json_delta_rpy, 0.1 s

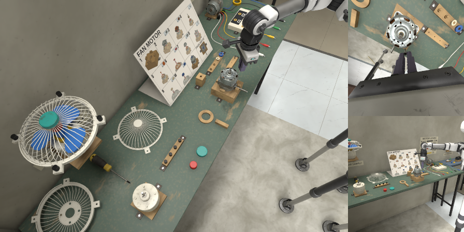R 701 42 155, 0 0 -100, 70 -71 1, 8. Base. Camera 548 732 913, 31 -39 -87, -84 -53 -6

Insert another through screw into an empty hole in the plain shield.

{"arm": {"position": {"x": -0.2, "y": 0.1, "z": -1.9}, "rotation": {"roll": 0.2, "pitch": -0.1, "yaw": 0.0}, "grip": 0.00}}
